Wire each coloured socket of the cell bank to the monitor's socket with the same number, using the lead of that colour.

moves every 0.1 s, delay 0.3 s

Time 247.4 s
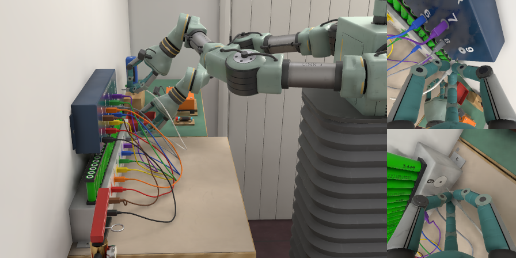C521 R454641613429570492569572508005t500493644i512505645m489505645e546582665 L452595583431572505428431506006t500509643i512495644m489496644e531568522

hold
hold
hold
R501498499 L501499498
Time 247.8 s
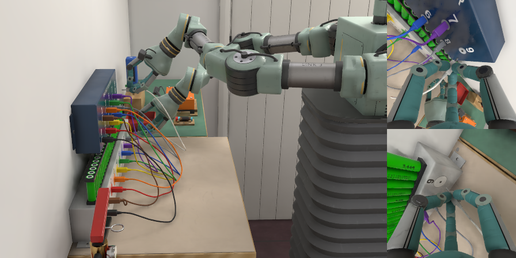C521 R455641612429570492569572508006t500492644i511505645m489505645e546582665 L452595583431572505428431505006t500509643i512495644m489496644e530568522

R497498499500499500500 L498499498500499501500
R493497498501499499500 L495500498500498502500
R491497498 L493500499
R491497498501499499500 L493500499501498502500
R492498498500499499500 L493499498
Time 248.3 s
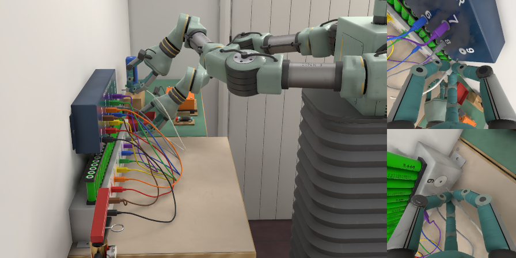C521 R454641612429570491569572508006t500492644i511505645m489505645e546582664 L452595583431572505428431505006t500509643i512495644m489496644e531568522

R493498499 L494498498
R494498499 L495498498
R495498499 L496498499
R497498498
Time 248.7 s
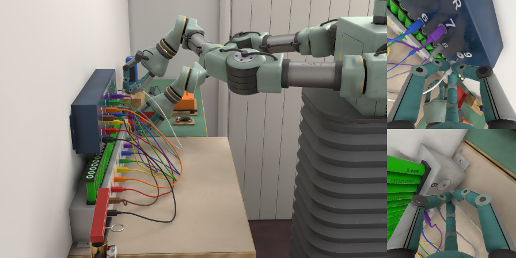C521 R451641612430571491570571509006t500492644i511505645m489505645e544581662 L448595583429571504429429503006t500509643i512495644m489496644e531567524

hold
hold
L501499498
hold
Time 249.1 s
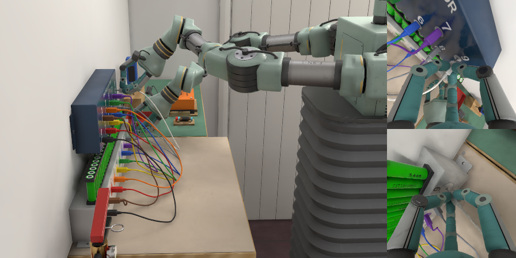C521 R449640612430571491570571509006t500492644i511505645m489505645e543581661 L447595583429571504429429503006t500509643i512495644m489496644e531567526

L501499498
R500499499t500504498i478495487m521495488 L500499498t500496498i481504489m518504490
R499499499t500505498i477494486m522495487 L499499498t500495497i480505488m519505489
R498499499 L498499498
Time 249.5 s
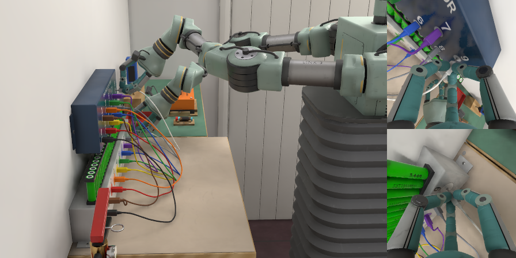C521 R449640612430571491570571509005t500492644i511505645m489505645e543581661 L447595583429571504429429503006t500508643i511495644m489495644e532567526

R496498499m522495487 L496499497m520505488
R494498499i477495486 L495499496t500498499
R493498499i478495487 L493500496
R494499499 L493500496
Rt500502499
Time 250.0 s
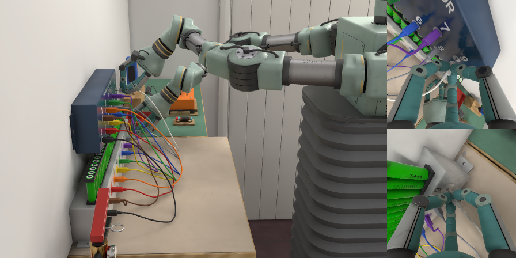C521 R448640612430571491570571509004t500494643i511505645m489505645e542581660 L446595583429571504429429503004t500506642i511495644m489495644e532566527

L497500496t500499500m520505489
R497499499
hold
hold
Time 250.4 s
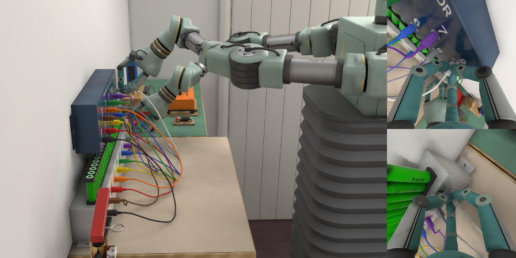C521 R447640612430571491570570509004t500494643i511505645m489505645e542580659 L445595583429571504429429503004t500506642i511494644m489495644e532566528

Rm522495487 Lm520505489
hold
Rt500501499
hold
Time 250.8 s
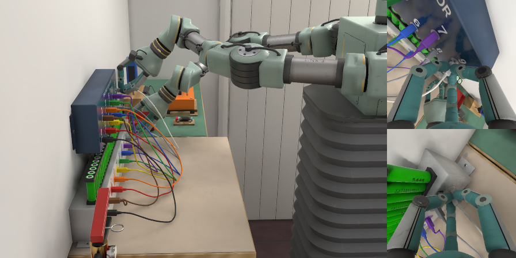C521 R447640612430571491570570509004t500494643i511505645m489505645e542580659 L445595583429571504429429503004t500506642i511494644m489495644e532566528

Ri485495492m515495492 Lt500500501i486505492m514505492
R499498499t500501500i495499498m505499498 L499499497t500500501i496501498m505501498
R500498500t500499500i501501500m499501500 L501498498t500501500i501500500m499500500
Rt500497500i502501500m498501500 Lt500503500i502499500m499499500
R501498499t500495501i503501500m498502500 Lm499499500
Rm498501500
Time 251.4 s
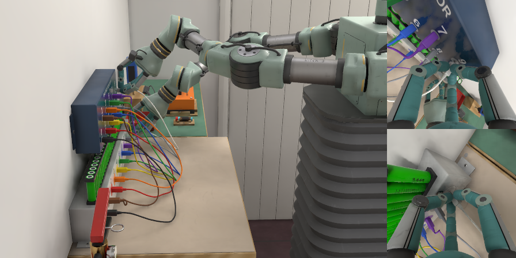C521 R447640612430571491570570509005t500494643i512506645m488506645e542580659 L445595583429571504429429503006t500505642i512493644m488494645e532566528

Rt500498500i502501500m498501500 Lt500501500
Rt500498500i499500500m500500499
R503498500500500502500t500497501i499500500m501500500 L504498498500500502500
R506501500500502508500t500495502i500501501m499501501 L506500498500499508500
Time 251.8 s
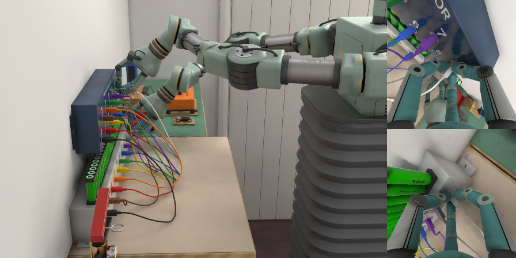C521 R446640612430571491570570509012t500490643i515507645m486507645e542580659 L444595582429571504429429503010t500508642i514493644m486493645e532566527

R509503500499503515500t500494502i502502501 L509503499500497515500
R512504499498504521500t500495502m499501501 L512505499500497521500
R513503498498504524500t500497501 L513505500500496523500
R513503498498504524500t500498501m499501500 L513504499501497524500
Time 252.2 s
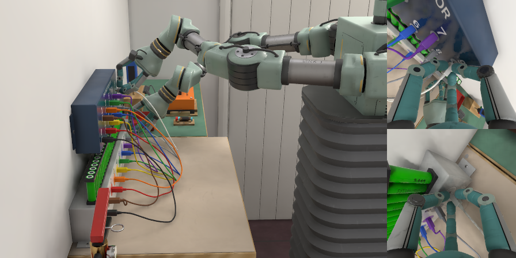C521 R447640612427568492567574508016t500486645i515508646m485508646e544583661 L445595582426567503433426503010t500509642i514493644m486493645e531568524

R513503499498504524500m499501500 L513504500501497523500
R512503499498504524500 L512504499501497523500
R512503499499503523500t500499500 L511504500501497522500t500502500
R509502498499502517500 L508502500500498516500i499500500
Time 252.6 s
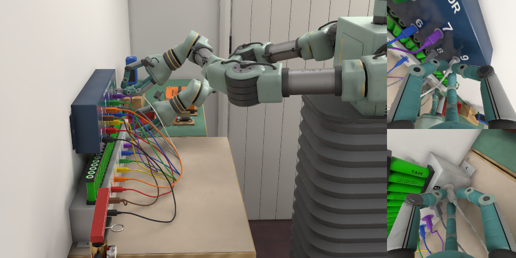C521 R450641612412547494547588504020t500482646i516509646m484509646e551597664 L448596582411546500454411500010t500509642i514493644m486493645e531578519

Lt500503501
L503499499500499503500t500505503i501499502m499499501
Rt500504500i496498500m504498500 Lt500503504i500500502m501500502
Li499500502m502500502
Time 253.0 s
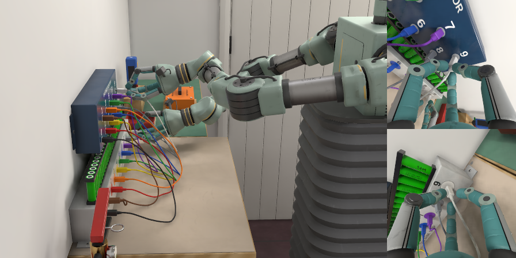C521 R453642612403526497526597501022t500481646i516509646m483509646e557608663 L450597583403526497474403499011t500511642i513493644m486493645e532584518

Rt500504500i496498500m504498500 Lt500498502i497501501m503501501
Rt500504500i496498500m504498500 Lt500496500i496502500m505502500
Rt500504500i496498500m504498500 Lt500499499i499501499m502501499
Rt500502500i498499500m502499500 Lt500491495i488507493m512507493
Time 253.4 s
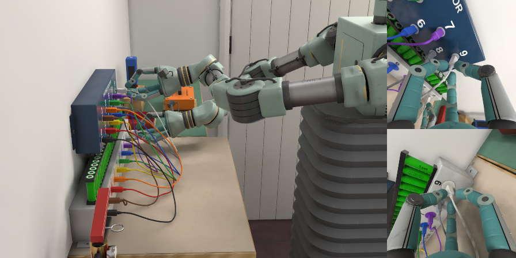C521 R453642612403524497524597501015t500484646i513508646m486508646e557608663 L451597583403524497476403499014t500514646i513492647m487493647e532584518

Rt500509496i488493493m512493493 Lt500499500i498501500m501501500
Rt500501500i499499500m501499500 Lt500493497i490505495m510506494
Rt500507496i490494494m509495494 Lt500484490i478512484m522512483
Rt500513492i483490488m517490488 L501498498t500477484i470517474m530517473
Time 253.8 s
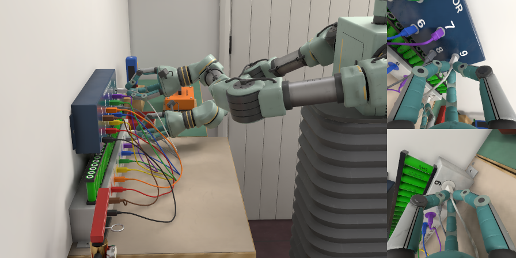C521 R453642612403524497524597501007t500488646i510506646m490506646e557608663 L451597583403524496476403499002t500509645i509495645m492496645e532584518

Rt500516491i480488485m520489486 L501498498t500480487i474515478m527515478
R499499499i481489486 L499498498t500482488i475514480m525513480
R497499499t500516491i479488485m520489486 L497498497t500485491i479512484m521511485
R494499499i479488484m520489485 L494498496t500489494i483510489m516508489
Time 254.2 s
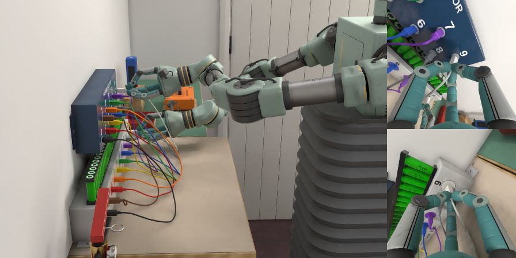C521 R453642612403524497524597501001t500491645i507504645m493504645e557608663 L451597583403524497476403499000t500507644i508496645m494498644e532584518

R492498499t500516490i478488483m521488484 L492499495t500487493i481511487m519510487
R490497499t500516491i479488484m521488485 L489499495t500485491i479512484m521511484
R488497499m520488485 L487500494t500483489i477513482m523512482
R486497499 L485500494t500484490i477513483m522512483
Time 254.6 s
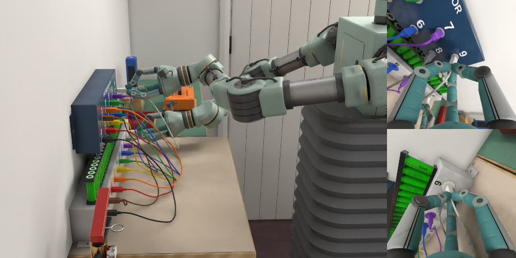C521 R453642612403524497524597501000t500492645i507504645m493504644e557608662 L450597583403524497476403499000t500508644i508496645m493497644e532584518

R485497499 L484501493i478513483
R486496499 Lt500483490i477514482m523512482
R487496500t500513492i480488486m520488486
Lt500483489i476515481m524513481
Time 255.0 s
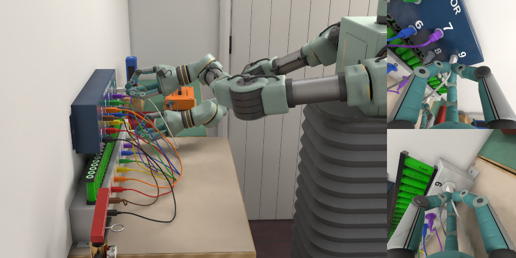C521 R452642612403524496524597501000t500493644i507505645m493504645e556608661 L449597582403524497476403499000t500507644i508495645m493498644e532583519

Li476515481
hold
Rt500514491i479487485
hold
Rm521488485 Lt500484490i477514482m524513482
R493497500t500510494i483489489m517490489 L494499495t500487492i481512486m519510486
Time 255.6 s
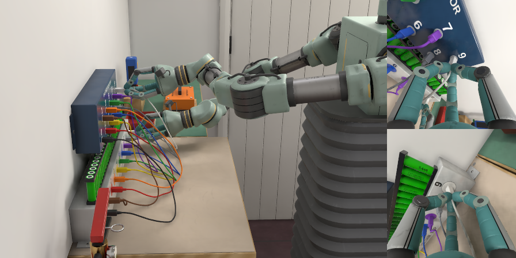C521 R452642612403525496525597501000t500493644i507505645m493505645e555608661 L449597583403524498476403499000t500507644i508495645m493497644e532583519

R500498500t500501498i494495496m506496496 L500498497t500498499i492505496m507503496
R502498500t500492502i505502501m495503501 L502498498t500508502i505498501m495496501
Rt500490502i508504502m493504502 L502498498t500510503i507497502m492494502
Rt500490503i509504502m492505502 Lt500511503i508496502m492494502
Lm493495502
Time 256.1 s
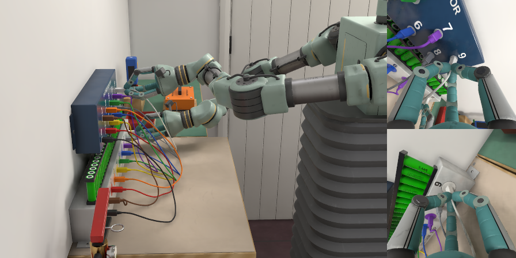C521 R452642612403524496524597501003t500491644i508505645m492505645e556608662 L449597582403525497475403499002t500508644i508494645m492496645e532583518

R508495499t500495501i505503501m494503501 L509496499t500506500i505497500m492494501
R511494500t500497500i503502500m496502500 L512495500t500503500m496498501
R512492500500500498500m498501500 L513493499500500497500m499500500
R511491501501500494500 L512491497500500494500m501501500
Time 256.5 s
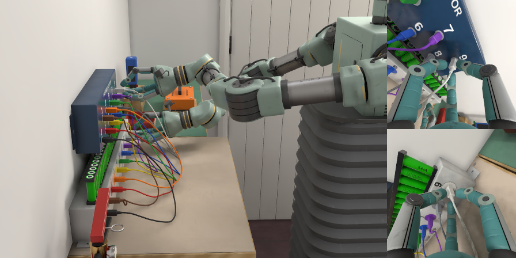C521 R452642612403524497524597501024t500480647i517510647m483510647e557608663 L449596582403524496476403499025t500520647i517490646m481489647e532584518

R512486502501500489500 L513486496500500489500
R515481503501500485500 L515481494501500485500
R520475505500500481500 L521475494501500481500
R525471506500500477500t500498500i502501500m498501500 L526471493501500478500t500502500i502499501m498499500e497478502
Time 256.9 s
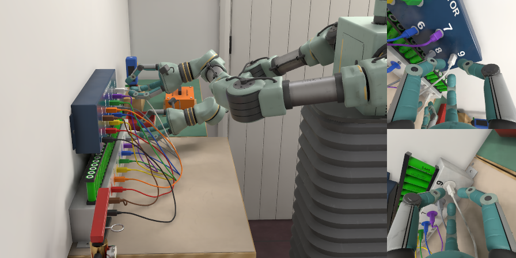C521 R456640613404529497529596501026t500479647i518510647m482511647e558605666 L453594582405530496470405499027t500521647i518489646m481489647e531583517

R533465508501500476500t500493500i506504500m493504500 L534464493500500477500t500507500i507496501m494496500e498475505
R540459509501500476500t500493500 L541458491500500477500e498472507
R547455511501500480500 L547455489500500480500e499474505
R550454513501499485500i502501500m498501500 L550453487501500485500m498499500e496461495
